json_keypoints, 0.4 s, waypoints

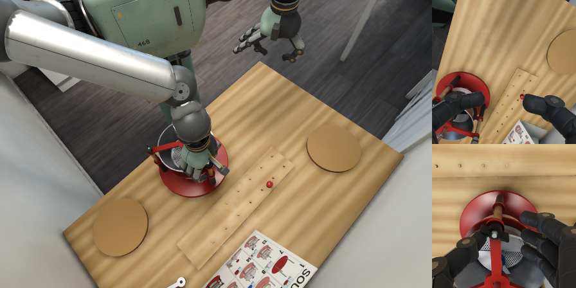R 503 -19 212, 0 0 -100, 45 -89 0, 40, tips 0 -30 145, 23 27 147, 0 28 146, -23 27 147. L 344 260 353, 0 0 -100, 71 70 0, 40, tips 0 29 129, 23 -102 129, 0 -28 130, -23 -102 129. Base. Camera 766 -39 873, -42 10 -90, 37 93 -7
{"right": {"points": [502.7, -19.0, 332.4, 489.0, 7.8, 212.3, 516.1, -46.2, 212.4], "thumb": [0.0, -30.3, 145.5], "index": [23.0, 27.2, 146.6], "middle": [0.0, 27.9, 146.4], "ring": [-23.0, 27.4, 146.6]}, "left": {"points": [343.7, 260.2, 473.1, 365.3, 281.1, 353.1, 322.6, 239.0, 353.1], "thumb": [0.0, 29.5, 129.1], "index": [23.0, -102.2, 129.2], "middle": [0.0, -28.1, 130.4], "ring": [-23.0, -102.5, 129.3]}, "base": [0.0, 0.0, 0.000]}

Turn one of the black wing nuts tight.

{"right": {"points": [502.4, -12.9, 331.4, 499.7, 9.8, 211.4, 507.3, -34.6, 211.4], "thumb": [0.0, -19.0, 143.4], "index": [23.0, 20.2, 145.8], "middle": [0.0, 21.1, 145.5], "ring": [-23.0, 20.4, 145.7]}, "left": {"points": [343.9, 260.5, 472.9, 365.4, 281.6, 352.9, 322.8, 239.5, 352.8], "thumb": [0.0, 29.4, 128.4], "index": [23.0, -101.8, 129.9], "middle": [0.0, -28.7, 130.7], "ring": [-23.0, -102.7, 129.7]}, "base": [0.1, 0.0, 0.000]}
